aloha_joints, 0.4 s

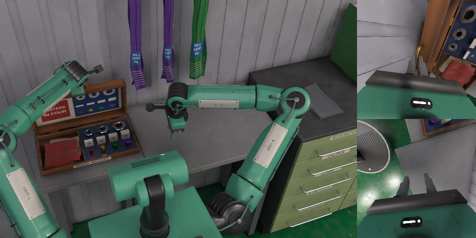R joints 145 50 -122 122 -64 79 -19, 469 -229 188, 17 2 -99, 97 -16 16, 40. L joints 127 15 -116 76 94 -62 -33, 770 52 261, 65 -4 -76, -76 5 -65, 8. Torso joints 461. Base. Camera -485 195 1282, 64 -30 -70, -40 -92 3
[2.218, 0.270, -2.018, 1.327, 1.648, -1.074, -0.576, 0.07, 2.532, 0.872, -2.135, 2.131, -1.111, 1.380, -0.333, 0.37, 0.461, 0.000, 0.000, 0.000]

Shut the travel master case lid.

[2.252, 0.315, -2.025, 1.453, 1.592, -1.058, -0.478, 0.05, 2.532, 0.871, -2.135, 2.130, -1.110, 1.381, -0.333, 0.37, 0.461, 0.000, 0.000, 0.000]
